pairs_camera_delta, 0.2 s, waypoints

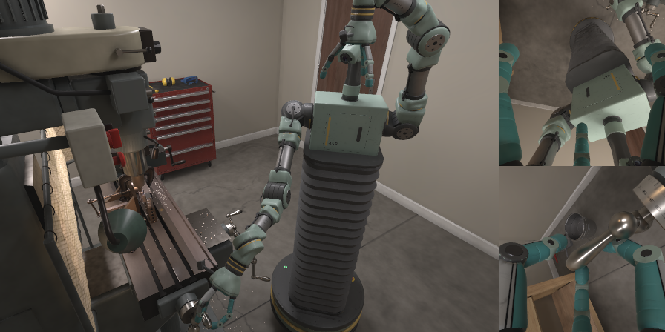R -126 434 844, -52 84 -16, 45 43 79, 41, tips 0 -28 146, 23 18 147, -25 15 146. L 303 -268 877, 0 87 50, -97 -11 19, 142, tips 0 82 147, 71 -41 147, -71 -41 147. Camera 1750, 0 -87 -50

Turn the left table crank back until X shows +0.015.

R: position x=-14 y=-6 z=-9 rotation rx=+1.1 ry=+0.0 rz=+0.0 grip=-15 thumb thumb_x=+0 thumb_y=+0 thumb_z=+0 index index_x=+3 index_y=-14 index_z=-2 middle middle_x=+4 middle_y=-11 middle_z=-2 | L: position x=+0 y=+0 z=+0 rotation rx=-0.1 ry=+0.0 rz=+0.0
